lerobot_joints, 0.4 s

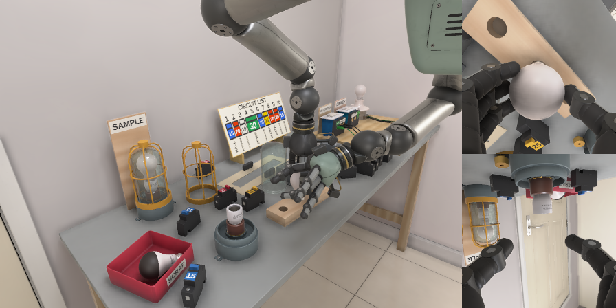R joints 0 29 -74 113 23 -18 -81, 346 115 149, 61 71 -34, -76 65 -1, 57, tips 0 -38 145, 23 100 131, 0 36 146, -23 99 132. L joints 83 -1 -120 98 -61 -11 131, 370 -40 98, 1 0 -100, -54 84 0, 54, tips 0 34 144, 23 -28 146, 0 -37 147, -23 -30 146. Torso joints 912. Base. Camera 34 656 494, 61 -70 -38, -77 -63 -6
{"right_j1.pos": 0.0, "right_j2.pos": 29.3, "right_j3.pos": -74.1, "right_j4.pos": 112.8, "right_j5.pos": 23.1, "right_j6.pos": -18.0, "right_j7.pos": -81.1, "right_grip.pos": 45, "right_thumb_x.pos": 0.0, "right_thumb_y.pos": -37.9, "right_thumb_z.pos": 145.0, "right_index_x.pos": 23.0, "right_index_y.pos": 100.1, "right_index_z.pos": 131.4, "right_middle_x.pos": 0.0, "right_middle_y.pos": 36.4, "right_middle_z.pos": 146.4, "right_ring_x.pos": -23.0, "right_ring_y.pos": 99.4, "right_ring_z.pos": 132.1, "left_j1.pos": 83.0, "left_j2.pos": -1.4, "left_j3.pos": -120.5, "left_j4.pos": 98.1, "left_j5.pos": -61.1, "left_j6.pos": -11.4, "left_j7.pos": 131.3, "left_grip.pos": 43, "left_thumb_x.pos": 0.0, "left_thumb_y.pos": 34.1, "left_thumb_z.pos": 144.2, "left_index_x.pos": 23.0, "left_index_y.pos": -28.1, "left_index_z.pos": 145.9, "left_middle_x.pos": 0.0, "left_middle_y.pos": -37.2, "left_middle_z.pos": 146.7, "left_ring_x.pos": -23.0, "left_ring_y.pos": -30.4, "left_ring_z.pos": 146.1, "t1.pos": 911.6, "forward.pos": 0.0, "left.pos": 0.0, "turn_left.pos": 0.0}

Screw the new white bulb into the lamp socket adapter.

{"right_j1.pos": 0.0, "right_j2.pos": 29.3, "right_j3.pos": -74.1, "right_j4.pos": 112.8, "right_j5.pos": 23.1, "right_j6.pos": -18.0, "right_j7.pos": -81.1, "right_grip.pos": 45, "right_thumb_x.pos": 0.0, "right_thumb_y.pos": -38.8, "right_thumb_z.pos": 145.2, "right_index_x.pos": 23.0, "right_index_y.pos": 103.4, "right_index_z.pos": 128.2, "right_middle_x.pos": 0.0, "right_middle_y.pos": 37.1, "right_middle_z.pos": 146.1, "right_ring_x.pos": -23.0, "right_ring_y.pos": 103.1, "right_ring_z.pos": 128.3, "left_j1.pos": 87.8, "left_j2.pos": 0.7, "left_j3.pos": -114.3, "left_j4.pos": 104.4, "left_j5.pos": -67.1, "left_j6.pos": -8.3, "left_j7.pos": 146.4, "left_grip.pos": 31, "left_thumb_x.pos": 0.0, "left_thumb_y.pos": 8.6, "left_thumb_z.pos": 136.4, "left_index_x.pos": 23.0, "left_index_y.pos": -17.9, "left_index_z.pos": 143.8, "left_middle_x.pos": 0.0, "left_middle_y.pos": -14.8, "left_middle_z.pos": 142.6, "left_ring_x.pos": -23.0, "left_ring_y.pos": -16.5, "left_ring_z.pos": 143.2, "t1.pos": 911.8, "forward.pos": -0.1, "left.pos": 0.1, "turn_left.pos": 0.0}
